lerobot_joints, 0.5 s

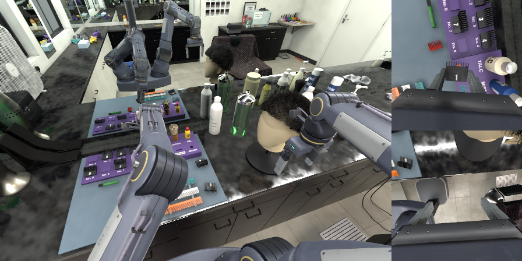R joints 2 -15 -21 107 -24 80 -21, 261 -420 243, 0 0 -100, 0 -100 0, 110. L joints -55 72 -68 65 29 73 77, 570 44 115, 7 25 -97, 96 -29 0, 49. Torso joints 582. Base. Camera 52 -27 682, 71 -21 -67, -29 -96 0
{"right_j1.pos": 2.1, "right_j2.pos": -15.2, "right_j3.pos": -21.3, "right_j4.pos": 106.6, "right_j5.pos": -24.3, "right_j6.pos": 80.2, "right_j7.pos": -20.5, "right_grip.pos": 100, "left_j1.pos": -54.5, "left_j2.pos": 72.4, "left_j3.pos": -67.5, "left_j4.pos": 65.3, "left_j5.pos": 28.8, "left_j6.pos": 73.4, "left_j7.pos": 76.8, "left_grip.pos": 45, "t1.pos": 582.3, "forward.pos": 0.0, "left.pos": 0.0, "turn_left.pos": 0.0}

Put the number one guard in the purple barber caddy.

{"right_j1.pos": 2.1, "right_j2.pos": -15.2, "right_j3.pos": -21.4, "right_j4.pos": 106.6, "right_j5.pos": -24.3, "right_j6.pos": 80.1, "right_j7.pos": -20.6, "right_grip.pos": 100, "left_j1.pos": -39.1, "left_j2.pos": 61.3, "left_j3.pos": -60.9, "left_j4.pos": 68.1, "left_j5.pos": 23.4, "left_j6.pos": 59.4, "left_j7.pos": 33.1, "left_grip.pos": 41, "t1.pos": 582.4, "forward.pos": 0.1, "left.pos": 0.0, "turn_left.pos": 0.0}
